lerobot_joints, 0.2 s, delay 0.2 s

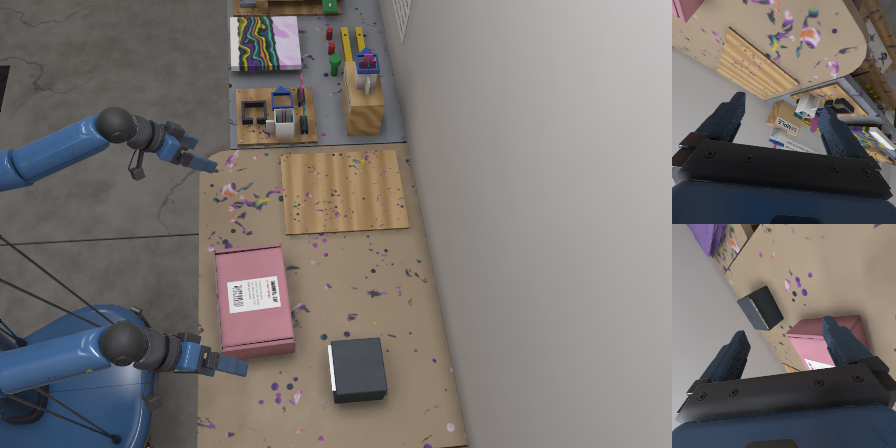R joints -5 -12 115 -8 -57 -66, 520 -205 159, 72 -6 -69, -65 28 -71, 94. L joints 12 -15 123 0 -64 20, 482 302 187, 69 15 -71, -43 87 -24, 94. Torso joints 797. Base. Camera 610 -593 1372, 12 50 -86, 99 -12 7
{"right_j1.pos": -4.9, "right_j2.pos": -11.9, "right_j3.pos": 114.6, "right_j4.pos": -8.5, "right_j5.pos": -56.8, "right_j6.pos": -65.7, "right_grip.pos": 100, "left_j1.pos": 12.2, "left_j2.pos": -15.1, "left_j3.pos": 123.3, "left_j4.pos": 0.2, "left_j5.pos": -63.5, "left_j6.pos": 19.5, "left_grip.pos": 100, "t1.pos": 797.0, "forward.pos": 0.0, "left.pos": 0.0, "turn_left.pos": 0.0}

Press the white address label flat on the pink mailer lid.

{"right_j1.pos": 9.3, "right_j2.pos": -15.6, "right_j3.pos": 121.3, "right_j4.pos": -1.9, "right_j5.pos": -60.3, "right_j6.pos": -69.8, "right_grip.pos": 100, "left_j1.pos": 12.2, "left_j2.pos": -15.1, "left_j3.pos": 123.3, "left_j4.pos": 0.2, "left_j5.pos": -63.5, "left_j6.pos": 19.6, "left_grip.pos": 100, "t1.pos": 797.0, "forward.pos": 0.0, "left.pos": 0.1, "turn_left.pos": 0.0}
